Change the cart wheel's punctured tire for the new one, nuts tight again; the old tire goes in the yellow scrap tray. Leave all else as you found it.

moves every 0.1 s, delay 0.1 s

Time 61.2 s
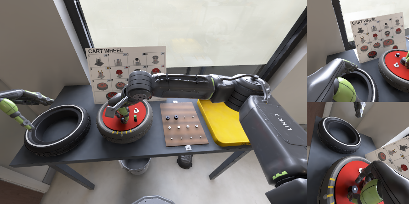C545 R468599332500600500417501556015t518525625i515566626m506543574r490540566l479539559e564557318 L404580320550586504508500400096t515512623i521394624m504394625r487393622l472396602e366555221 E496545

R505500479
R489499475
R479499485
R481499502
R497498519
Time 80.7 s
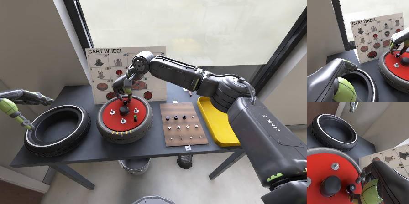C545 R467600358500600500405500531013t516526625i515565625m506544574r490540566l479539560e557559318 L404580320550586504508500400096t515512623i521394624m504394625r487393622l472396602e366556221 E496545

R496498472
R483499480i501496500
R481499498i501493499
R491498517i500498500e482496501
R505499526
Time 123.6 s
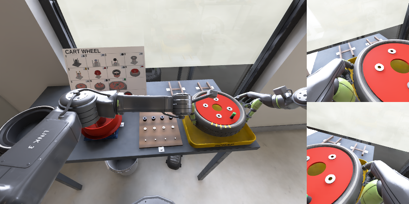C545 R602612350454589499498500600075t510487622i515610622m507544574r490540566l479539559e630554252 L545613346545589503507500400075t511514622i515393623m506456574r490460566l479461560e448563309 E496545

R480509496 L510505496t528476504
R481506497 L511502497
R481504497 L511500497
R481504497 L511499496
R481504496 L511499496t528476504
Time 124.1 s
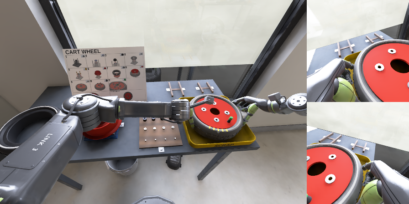C545 R602617350454589499498500600075t510487622i515610622m507544574r490540566l479539559e630556253 L545618346545589503506500400075t512514622i515393623m506456574r490460566l479461560e447567309 E496545

Lt528476504
Lt528475504
hold
Lt527474504
hold
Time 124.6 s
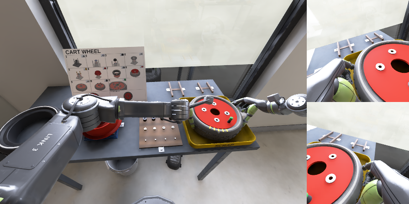C545 R602618350454589499498501600075t510486622i515610622m507544574r490540566l479539559e630556253 L545619346545589502506499400075t513515622i516393623m506456574r490460566l479461560e447568309 E496545

Rt516509503 L510498496
R483498497i512481506 L508498496t527473504
R486498497 L505498495
R490499497 L502497495e503505499
R493498497 L499497496e499509498
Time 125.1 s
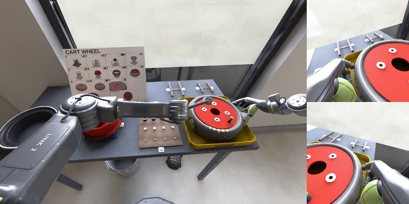C545 R602618349454589498497500600075t513486622i517609622m507544574r490540566l479539559e630556253 L544619345546589502505500400074t517514622i518393624m506456574r490460566l479461560e446568309 E496545

R495497497t512509502i509482505 L497497497
R497496498t509509502i508482505 L496496497t519475503
R499496499t506509502 L496496499t516478502i500512502
R500495499t505507502i506485504 L495494500t513482502i499509502
R503487499t501506501i504487503 L492487500t511486501
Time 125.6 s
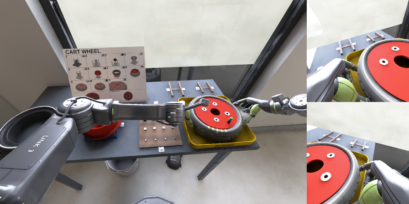C545 R605618349453588498496500600066t522491624i522601626m507544574r490540566l479539559e630556254 L541619344546589503505500400055t525501626i520405627m506456574r490460566l479461560e442570308 E496545

R504478499t500503501 L492479499t509492500i499502500
R503472499t495499500i501494501 L495475500t508499500i497491498
R500470499500498499500t493494499i499498500 L498473501t505504499i496487497
R495468498499497497500i494507499 L502470502t493511499i497489497
R488468497499494495500t496496499i493512497 L501466501500500502500t484514497
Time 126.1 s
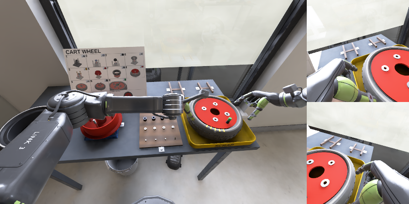C545 R606605349455589496493501600065t517489624i522594627m507544574r490540566l479539559e630554253 L539606345547588503506500400058t532499626i516397625m506456574r490460566l479461560e440563310 E496545

R481477494498490491500i493511497 L485467496499500506500t486513497
R476489492497488488500i496506498 L469471490499500510500t490508498
R474495491497487487500i498505498 L459476487499500512500
R474497490497487487500 L456480486499500512500
R475498490496487487500 L456482485499500513500t499500500
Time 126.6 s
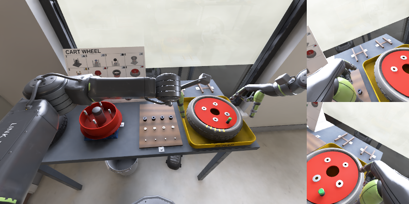C545 R597600346474595485475509596071t515488623i516604624m507544574r490540566l479539559e630554256 L526593341533594502506500400072t516512623i516395624m506456574r490460566l479461560e435552310 E496545

R475498491496487486500 L457483485499500513500
R476499491496487487500 L457483485499500513500
R476499490497487487500e495498518 L457483485498500513500
R477499490497488488500 L461485487498500511500
R480498492497490490500 L467487489499500510500
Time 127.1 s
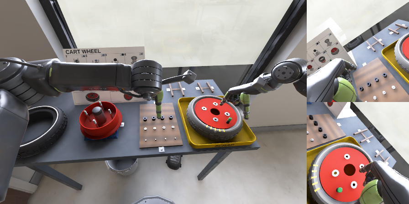C545 R585600341503597475456524587071t515488623i515604624m507544574r490540566l479539559e628555264 L502585334510600501507500400071t515512623i516395624m506456574r490460566l479461560e422540307 E496545

R485499494498492492500 L475490491499500508500
R490499495499495495500 L484493494499500505500
R496499497499498498500 L492496497
hold
hold
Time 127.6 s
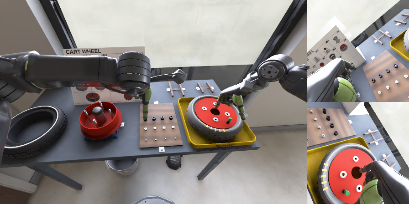C545 R580600338516595473451532581071t515488623i515604624m507544574r490540566l479539559e625555270 L492581331500600500506500400071t515512623i516395624m506456574r490460566l479461560e416535304 E496545

hold
R498499499
hold
L498499498
hold
L498499499
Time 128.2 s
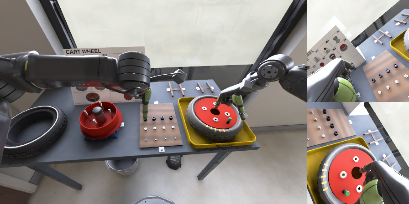C545 R580600338516595473451532581071t515488623i515604624m507544574r490540566l479539559e625555270 L492581331500600500506500400071t515512623i516395624m506456574r490460566l479461560e415535304 E496545

hold
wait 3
Ri502502500m499500507
Ri504502499m498508527
Ri507502500m499534546
Ri506501500m500550542
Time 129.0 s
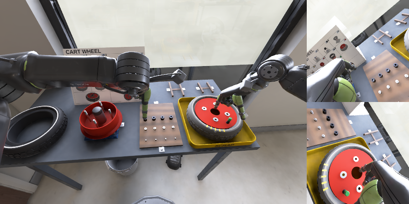C545 R580600338516595473451532581073t515488623i518605624m505546593r490540566l479539559e625555270 L492581331500600500506500400071t515512623i516395624m506456574r490460566l479461560e415535304 E496545

Rm501549522
Rm502530504
Rm501516499
hold
Rt500503501i500498501m500501500
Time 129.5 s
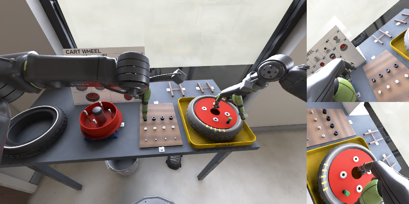C545 R580600338516595473451532581096t515488623i523606624m506604625r490540566l479539559e625555270 L492581331500600500506500400071t515512623i516395624m506456574r490460566l479461560e415535304 E496545

R499501498500501500500
R498504498500502500500t500504501i500495501m500495500
R498505498500503500500t500501500i500498500m500499500
R498504498500503500500t500506502i500496501m500496501r500500499l500500499
R498504497500502500500t500505500i501496500m500495500r500501500l500499500
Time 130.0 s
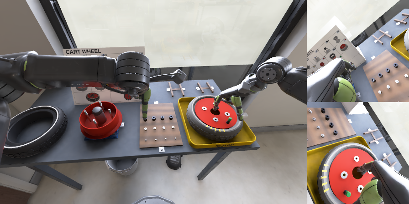C545 R579601338515595472453532582094t515492624i523601625m506602625r490540566l479539559e625556270 L492581331500600500506500400071t515512623i516395624m506456574r490460566l479461560e415535304 E496545

R498504497500503500500t500505501i500497501m500497500r500500499
R499504498500503500500t500499500i500500499r500500501l500500501
R499504498500503500500t500503500i500497500m500495500
R498505498500503499500t500503499m500495500
R498507498500502499500t500507499i500496500m500495500
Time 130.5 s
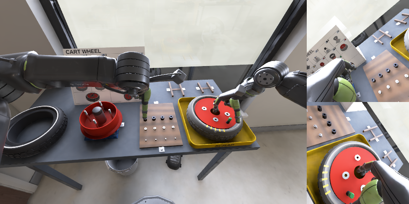C545 R579604337513595471457532585086t515496625i523597626m506597625r490540566l479539560e626556269 L492581331500600500506500400071t515512623i516395624m506456574r490460566l479461560e415535304 E496545

R498509498500501500500t500502500i500496500m500496500
R499509498t500503500
R500509499t500502500i500501500m500499500
R500508499t500507500i500499500m500498500r500500498l500500499
Rt500504500i500496500m500495500r500500499l501500500
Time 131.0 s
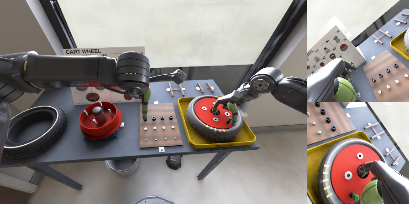C545 R579610337513595471459532585074t515503625i524592626m506591625r490540567l479539560e626557269 L492581331500600500506500400071t515512623i516395624m506456574r490460566l479461560e415535304 E496545

R499500498t500504500i500490500m500490500
R500498497t500504500i500489500m500495500r500500501
R500498497i500497500m500495500
Rt500504500
R500499498t500504500
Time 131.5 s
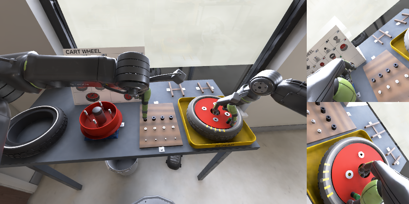C545 R579611336513595471459532585058t515510625i523584626m506582625r490540566l479539560e626558268 L492581331500600500506500400071t515512623i516395624m506456574r490460566l479461560e415535304 E496545

Rt500502500i500498500r500500499
Rt500505500i500496500m500498500r500500498l500500498
Rt500509499i500494499m500496499r500500497l500500497
Rm500496499r500500497
Rt500510499i500491500m500493499r500500497l501500497
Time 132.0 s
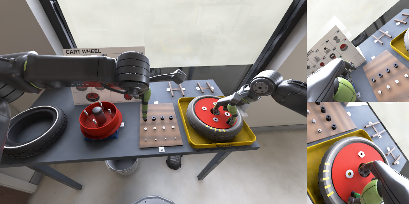C545 R579611336513595471459532585050t515516624i523583625m506579625r490540563l479539557e626558268 L492581331500600500506500400071t515512623i516395624m506456574r490460566l479461560e415535304 E496545

Ri500491500r500500497
Rr500500497l501501498
Rt500509499r500500497l500500498
Rl500500498
Rr500501497l500500498
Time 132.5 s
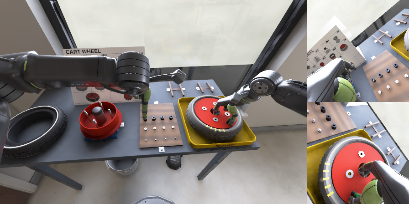C545 R579611336513595471459532586048t515516624i524582625m506577625r490540559l479539554e626558268 L492581331500600500506500400071t515512623i516395624m506456574r490460566l479461560e415535304 E496545

hold
hold
Rr499501499l500501499
R497497499
R497496499
Rr500501499l500501499
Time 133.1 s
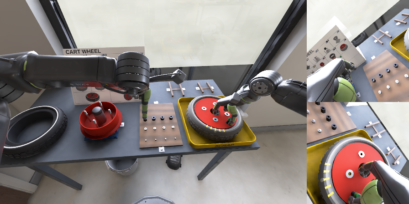C545 R579611336513595471459532586048t515516624i524582625m506577625r490541557l478541552e626558268 L492581331500600500506500400071t515512623i516395624m506456574r490460566l479461560e415535304 E496545

hold
hold
R499494499 L490498497
R499490499 L479496496
R498485499 L468494494
R498482499 L462494493
